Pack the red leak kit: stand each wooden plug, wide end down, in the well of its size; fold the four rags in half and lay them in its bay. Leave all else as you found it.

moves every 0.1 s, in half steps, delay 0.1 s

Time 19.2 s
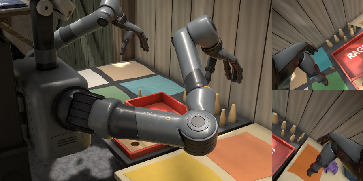C524 R569615534500600500586500552096t517487622i529606624m506607625r482607621e537612442 L497616622501600500414500449096t517513622i529394623m506393625r482393621e401615632

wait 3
Re499494496 L500502500e496494498
R500502500e496488493 Le490488498
Re496486490 Le489484497
Re496486490 Le489484497
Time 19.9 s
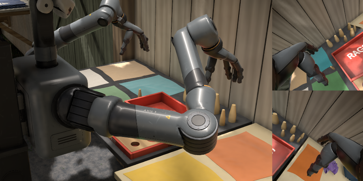C524 R569615534500600500586501552096t517487622i529606623m506607625r482607621e537611442 L497616622501600500414500449096t517513622i529394623m506393625r482393621e400613632

Re496482490 L500502500e489482497
Re495478488 Le486480497
Re495478488 Le487478495
Re495476488 Le485476495
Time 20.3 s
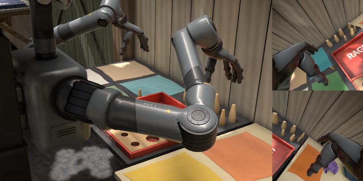C524 R569615534500600500586501552096t517487622i529606623m506607625r482607621e536607440 L497616622501600500414500449096t517513622i529394623m506393625r482393621e397610631

Re493478490 Le487476495
Re493476490 Le487474495
Re493474490 Le487474495
R500500500e495476491 L500502500e487476495
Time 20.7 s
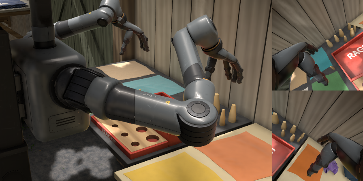C524 R569615534500600500586501552096t517487622i529606623m506607625r482607621e534602437 L497616622501600499414500449096t517513622i529394623m506393625r482393621e394604630

Re493478493 Le490478495
Re493476493 Le489476494
Re493472493 Le489470494
Re493474493 Le489472494
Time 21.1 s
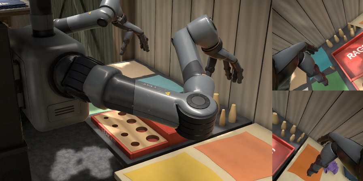C524 R570615534500600500586501552096t517487622i529606623m506607625r482607621e533596436 L497616622501600499414500449096t517513622i529394623m506393625r482393621e392599629

R500498500e495480494 L499500501e493478496
Re496486496 Le494484497
R500498500e497488497 Le496488498
Re499492499 L500498500
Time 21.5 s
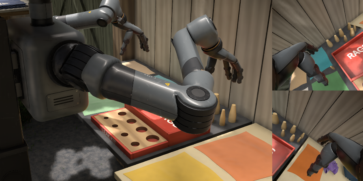C524 R569615534500600500586500552096t517487622i529606623m506607625r482607621e532592434 L497616622501600499414500449096t517513622i529394623m506393625r482393621e390594628

hold
hold
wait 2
Rr501490501
Rr504458495
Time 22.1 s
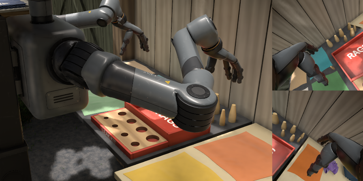C524 R569615534500600500586501552096t517487622i529606623m506607625r482607621e532591434 L497616622501600499414500449096t517513622i529394623m506393625r482393621e390593628

Rr505437468
Rr503449449
Rr501478455
Rr500497477
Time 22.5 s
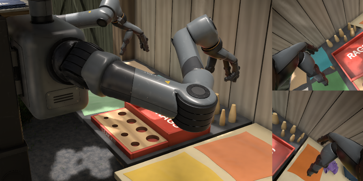C524 R569615534500600500586500552096t517487622i529606623m506607625r487543591e532591434 L497616622501600499414500449096t517513622i529394623m506393625r482393621e390593628

Rr500500492
hold
R501500504t500506502i499494501m500494500
R504504507500498500500t500511502i499489501m500488500
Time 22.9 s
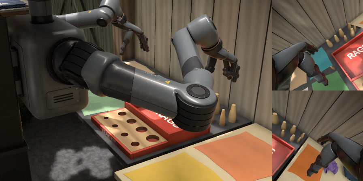C524 R569615534500600500586500552096t517487622i529606623m506607625r487540567e532591434 L497616622501600499414500449096t517513622i529394623m506393625r482393621e390593628

R511510517500494500500t500512502i499489501m500488500
R517514527500490500500t500512500i499488500m500488500
R524520540500486500500t500509499i499488500m500488500
R532526552500484500500t500509499i499489500m500488500
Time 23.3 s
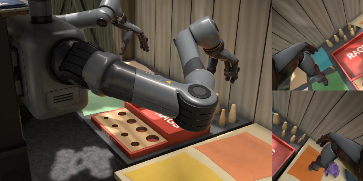C524 R572617538500600499583501555076t517500624i528592625m506593625r487540567e533592437 L497616622501600499414500449096t517513622i529394623m506393625r482393621e390593628

R539532562500480500500t500511500i499489500m500488500
R543536569501478499500t500502500i500500499m500499500
R545540575503476500500t500512499i500496499m500496499r500500498
R547540577503476500500t500501500i500497500m500497500r500501500
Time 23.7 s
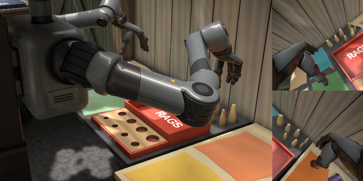C524 R580623551499600499575501567052t517511624i527580625m506580625r487540567e536595449 L497616622501600499414500449096t517513622i529394623m506393625r482393621e390593628

R547540577501476499500t500504500m500495500
R547542577501476499500t500507500i500496500m500496500r500500501
R544548574501478499500t501522496i499490499m500491498r500500497 L500500500
R541556568501478499500t500501500i500499500m500499500r500499500
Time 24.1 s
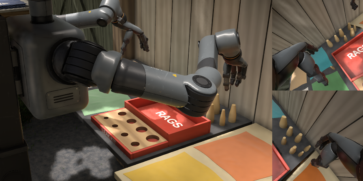C524 R590632567499600499561501579043t517517623i526576625m506576624r487541567e537597467 L497616622501600499414500449096t517513622i529394623m506393625r482393621e390593628

R535560558503482497500m500502501r500500501
R527562546503488497500m500504501
R517560530501494499500i500502500
R511552517501496499500
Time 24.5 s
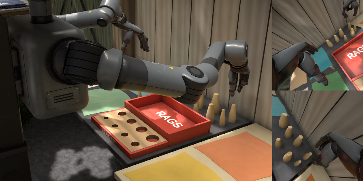C524 R597645580499600499550501587039t517519623i526575625m506575625r487540567e535597485 L497616622501600499414500449096t517513622i529394623m506393625r482393621e390593628

R507538510
R503524506
R501512501
hold
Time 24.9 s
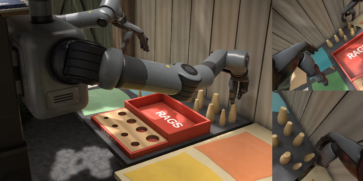C524 R599654583500600500548500587041t517518623i526576624m506576624r487540567e532599492 L497616622501600499414500449096t517513622i529394623m506393625r482393621e390593628

R500500500
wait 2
R500502500
R500504500
R500512500
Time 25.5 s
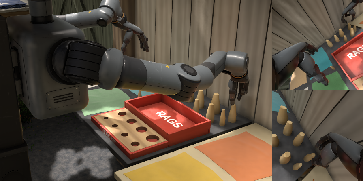C524 R599654583500600500549500587041t517518623i526576624m506576624r487540567e532599492 L497616622501600499414500449096t517513622i529394623m506393625r482393621e390593628

R499520499
R499526499
R500532500
R500534500
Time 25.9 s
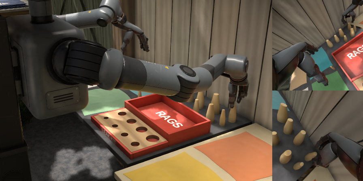C524 R599658583500600500549500587041t517518623i526576624m506576624r487540567e531600493 L497616622501600499414500449096t517513622i529394623m506393625r482393621e390593628

R499530499
R499520499
R501512499
R501506499
